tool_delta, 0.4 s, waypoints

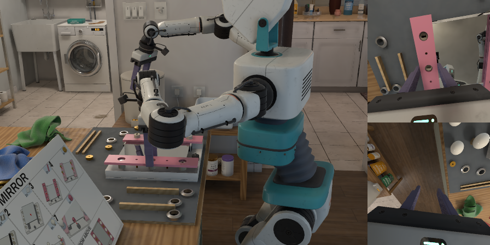R -212 478 1758, -28 95 16, -49 0 -87, 56. L -116 574 1217, 0 100 0, 11 0 99, 57. Base. Camera 651, -1 35 94, 100 2 0

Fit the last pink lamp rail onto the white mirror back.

R500500500 L500501508500500500492 B500500500
